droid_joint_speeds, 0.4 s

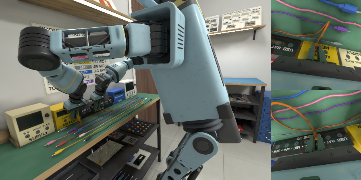R joints 103 -14 -116 62 -111 62 -92, 540 118 849, 43 0 -90, 0 100 0, 10. L joints 109 49 -121 102 55 -48 71, 541 287 847, 42 -1 -91, 1 100 0, 10. Torso joints 467. Base. Camera -156 659 1143, 54 -81 -22, -84 -54 -6

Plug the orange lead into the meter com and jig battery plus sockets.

[-0.04, -0.03, 0.01, -0.15, 0.04, -0.03, -0.12, 1.00, -0.01, -0.05, 0.02, -0.12, 0.08, 0.03, -0.08, 1.00, 0.000, 0.000, 0.000, 0.000]
